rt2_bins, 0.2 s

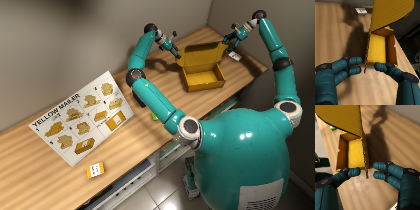R 618 -153 168, -10 66 -75, 98 -7 -20, 25, tips 0 -23 129, 12 19 131, -12 20 131. L 611 140 171, -9 -67 -73, -98 -9 20, 25, tips 0 22 129, 12 -19 130, -12 -20 130. Base. Camera -214 411 976, 52 -9 -85, -17 -98 0

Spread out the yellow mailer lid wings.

0 128 129 127 130 128 129 217 128 130 128 128 126 128 128 126 128 128 127 127 128 128 126 219 128 126 128 128 130 128 128 130 128 128 128 128
